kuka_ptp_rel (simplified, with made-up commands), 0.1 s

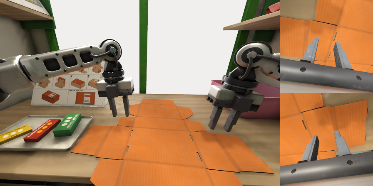R joints 101 48 -77 97 -75 105 -126, 441 -209 73, -1 11 -99, -1 -99 -11, 36. L joints 110 31 -90 85 -69 97 -124, 469 114 83, -1 -11 -99, -1 -99 11, 36. Torso joints 199. Base. Head 6 21. Camera 132 10 292, 93 10 -36, 10 -99 0

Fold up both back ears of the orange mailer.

R: PTP_REL {A1 -1.13, A2 -2.23, A3 -0.70, A4 -4.48, A5 -1.84, A6 -1.02, A7 -2.79}
L: PTP_REL {A1 -1.72, A2 -0.09, A3 -0.66, A4 -1.96, A5 -1.45, A6 -1.09, A7 -2.33}
